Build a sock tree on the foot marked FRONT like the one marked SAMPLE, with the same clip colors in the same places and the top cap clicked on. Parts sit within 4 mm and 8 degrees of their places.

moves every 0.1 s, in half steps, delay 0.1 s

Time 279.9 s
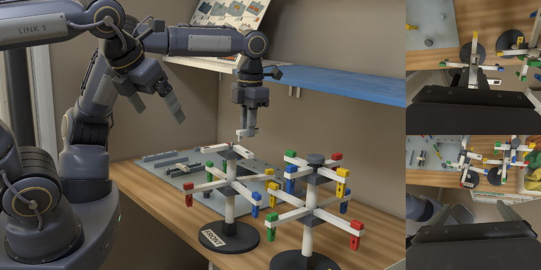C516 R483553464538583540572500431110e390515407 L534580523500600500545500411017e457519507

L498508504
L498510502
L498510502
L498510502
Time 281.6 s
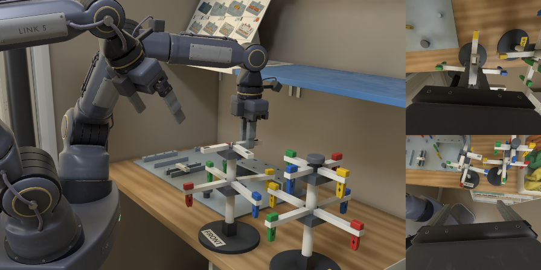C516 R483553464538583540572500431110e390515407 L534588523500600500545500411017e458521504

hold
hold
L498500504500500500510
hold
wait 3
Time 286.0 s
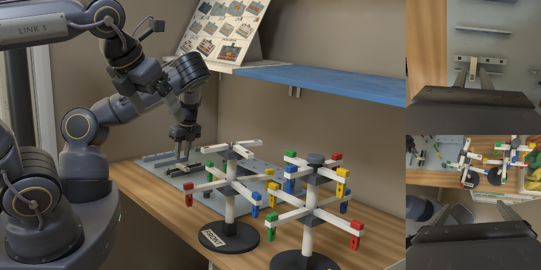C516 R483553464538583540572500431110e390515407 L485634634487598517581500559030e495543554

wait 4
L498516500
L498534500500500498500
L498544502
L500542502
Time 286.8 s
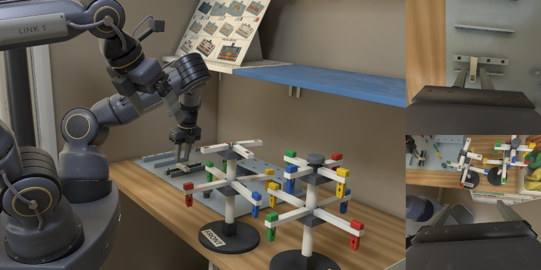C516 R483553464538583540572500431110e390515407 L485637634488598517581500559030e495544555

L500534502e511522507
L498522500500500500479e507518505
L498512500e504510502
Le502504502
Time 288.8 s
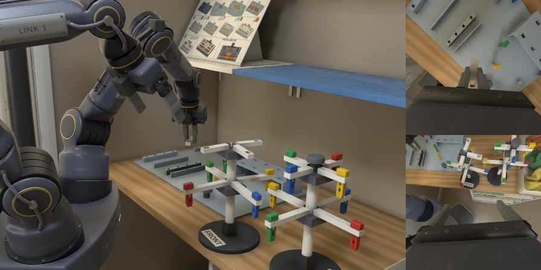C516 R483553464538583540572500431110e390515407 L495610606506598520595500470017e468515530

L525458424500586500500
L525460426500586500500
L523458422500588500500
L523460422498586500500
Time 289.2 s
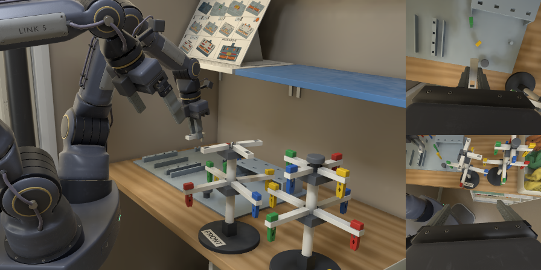C516 R483553464538583540572500431110e390515407 L501601590517598513560500420017e449506529

L523462422498586500500
L523462422500586500500e450484534
L522462420500586500500e462488536
L520464420500586500500e471490543
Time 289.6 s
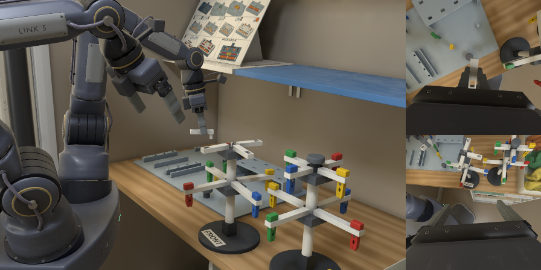C516 R483553464538583540572500431110e390515407 L507592571521598499493500400017e433500537

L520464420498586500500e482494548
L520464420498586500500e495498544
L520464414498584500500e509500527
L523462406500580500500
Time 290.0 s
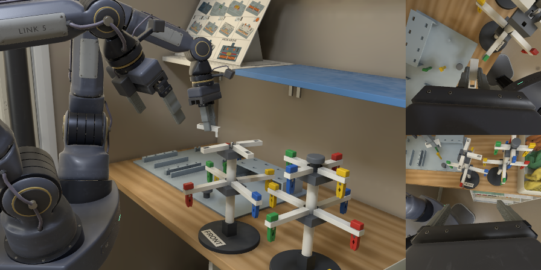C516 R483553464538583540572500431110e390515407 L511585556517598488442500419017e430500544

L526464402500560500500
L526468402500540500500
L520482420498520500500
L515496441e518506464
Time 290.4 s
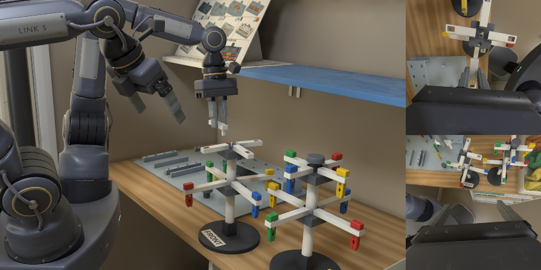C516 R483553464538583540572500431110e390515407 L517578534509598483411500454017e436501540

L508506471e511506473
L501510490
hold
L498502504
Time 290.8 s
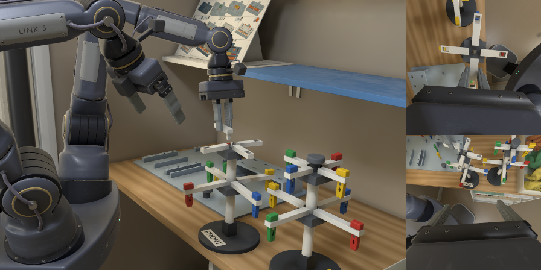C516 R483553464538583540572500431110e390515407 L519579528509598482411500455017e437501537

hold
hold
hold
hold
hold
L498500504
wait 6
L498500502
L498504504498502498500
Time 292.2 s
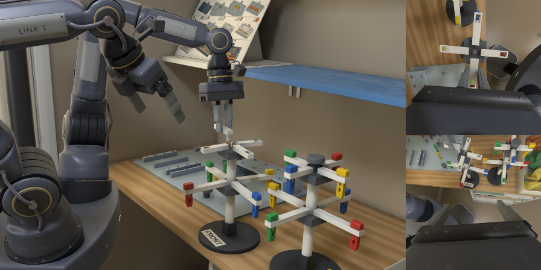C516 R483553464538583540572500431110e390515407 L519579528509598482411500455017e438501537

L498510504
L498512504
L498510502
L498510502
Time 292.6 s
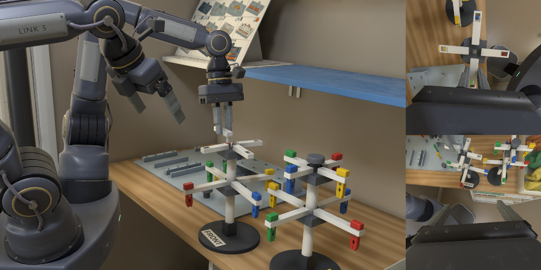C516 R483553464538583540572500431110e390515407 L519581528510598481410500456017e438501538

L498510502
L498510502
L498510502
L498512502
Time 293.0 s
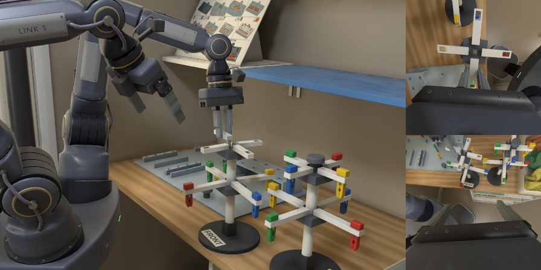C516 R483553464538583540572500431110e390515407 L519583528510598481410500456017e438502537

L498512502
L498510502
L498510504
L498510504
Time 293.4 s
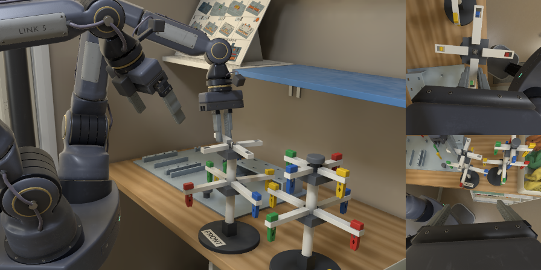C516 R483553464538583540572500431110e390515407 L519586528510598481410500456017e439502537

L498508502
hold
hold
L498502504500500500510
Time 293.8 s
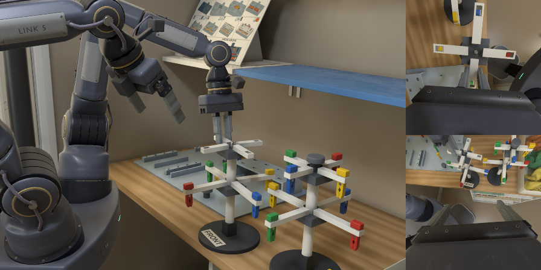C516 R483553464538583540572500431110e390515407 L519587528510598481410500456017e440502537

hold
hold
hold
L498494504
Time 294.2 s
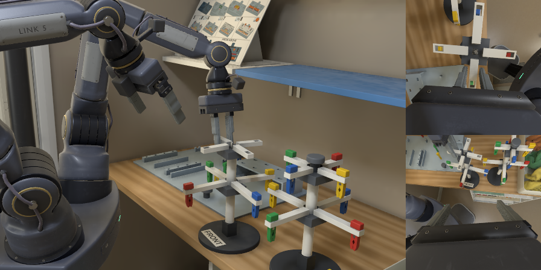C516 R483553464538583540572500431110e390515407 L519588528510598480410500456027e440502537

L495476507
L492456515
L486456537e481492522
L481470562502502500503e482494530
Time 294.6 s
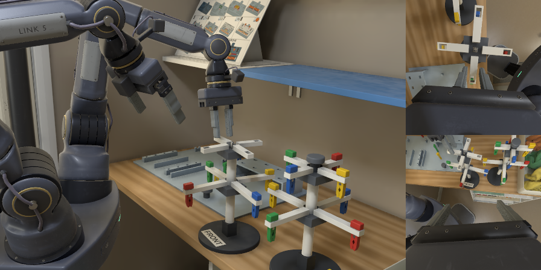C516 R483553464538583540572500431110e390515407 L517581532510598481410500456027e437501540

L475504588506504503500e492496537
L471536605507508505516e504500537
L471566607509510505500e519502524
L471588605513510506510e535508514
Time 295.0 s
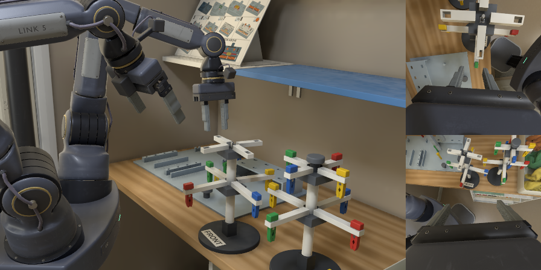C516 R483553464538583540572500431110e390515407 L513585549507598484409500459043e435500546

L477600592513510506500e550512502
L480610584513512506500e567518496
L485614577514512504500e579526493
L490618571514512504500e589534498
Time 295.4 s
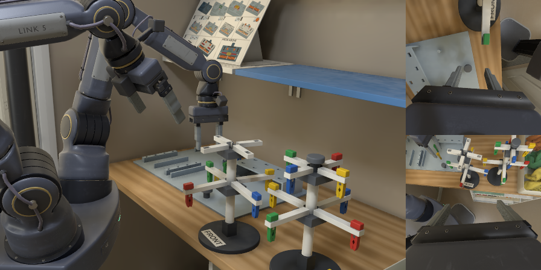C516 R483553464538583540572500431110e390515407 L509606567502600493406499467053e445503548

L495608558510508501500e586538506
L496596548508504501500
L498574534
L501554522
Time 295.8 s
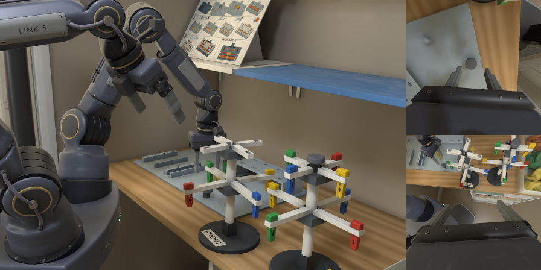C516 R483553464538583540572500431110e390515407 L508628578499600500404499472053e463510549

L501530512500502498500
L501516506
L500504502
hold
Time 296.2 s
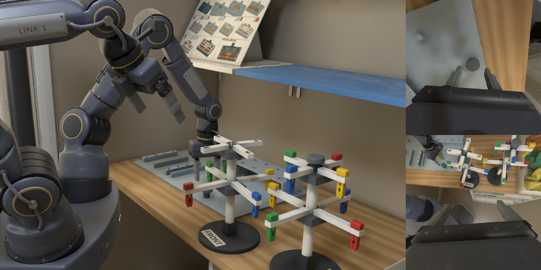C516 R483553464538583540572500431110e390515407 L508634580500600500404500473053e469514552

hold
L498500502
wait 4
L498516502500498500500
L500534502
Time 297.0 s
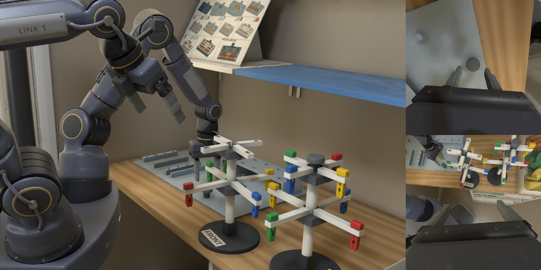C516 R483553464538583540572500431110e390515407 L508635581500600500404500472053e469514552

L500544502
L500542502
L498534502500500500500
L498524500500500500477
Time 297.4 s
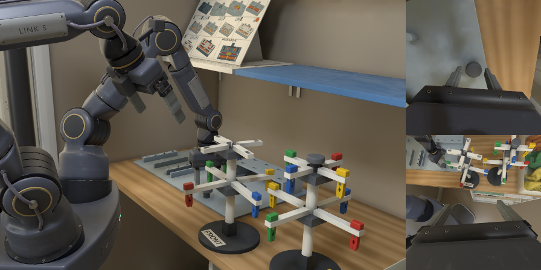C516 R483553464538583540572500431110e390515407 L509643581500600500404500472053e475519554

L498512500
hold
L498500502
hold
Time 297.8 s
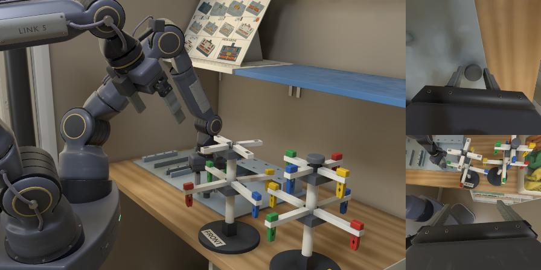C516 R483553464538583540572500431110e390515407 L508646580500600500404500472041e477520554

hold
L498496502e501500492
L500472500500500500492e488488484
L503444494e468472478
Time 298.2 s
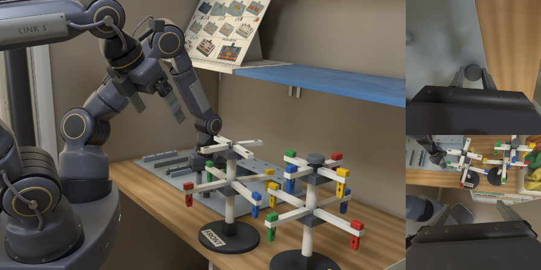C516 R483553464538583540572500431110e390515407 L508645581500600500404500472038e477520554

L512412481e449458468
L522394466500502500500e440458461
L534384454500506500500e438460458
L537384444500508500500e444470463
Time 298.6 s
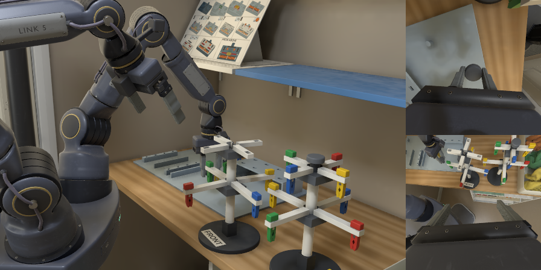C516 R483553464538583540572500431110e390515407 L512627575500600500404500473038e467513548

L540388436500508500500e453476468
L538392432500508502500e463484471
L537396428500508502500e471488474
L534398421498508500500e475492473
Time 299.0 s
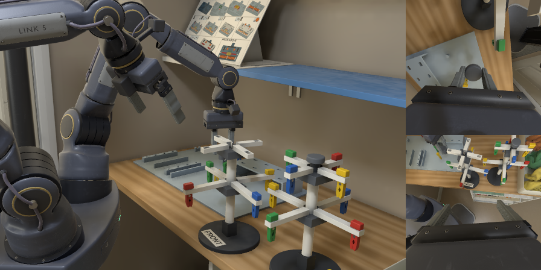C516 R483553464538583540572500431110e390515407 L520603562500600500402500478038e456507541

L528402415498510500500
L523408410500510500500
L516414403500508500500
L506422398498508500500
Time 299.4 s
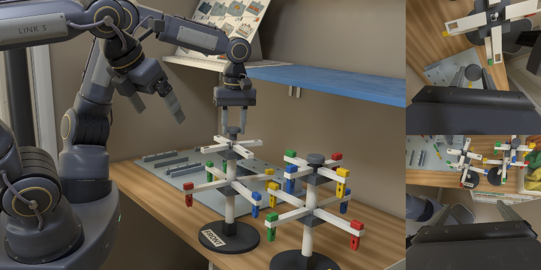C516 R483553464538583540572500431110e390515407 L526583544500600501401500485038e451505536

L494438397498506500500e486504462
L485460406e485504460
L480488427500502500500
L482508451
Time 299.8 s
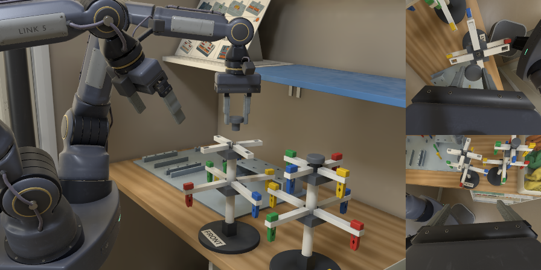C516 R483553464538583540572500431110e390515407 L525572523500600500401500488038e448506529

L486518478
L495516493
hold
L498502502
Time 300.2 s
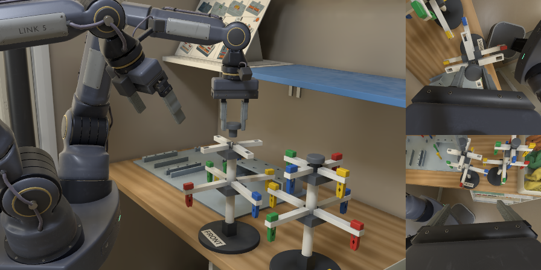C516 R483553464538583540572500431110e390515407 L524575518500600500401500489038e446506526

hold
hold
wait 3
L498502504
L498506504
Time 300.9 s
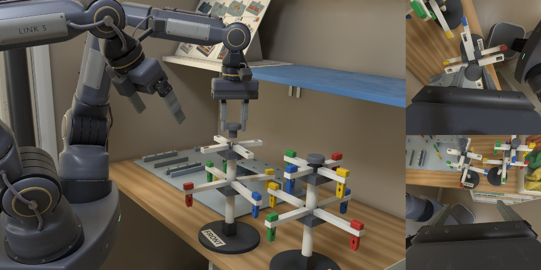C516 R483553464538583540572500431110e390515407 L524575518500600500401500489038e446506526

L498508504
L498510504
L498510502
L498510502
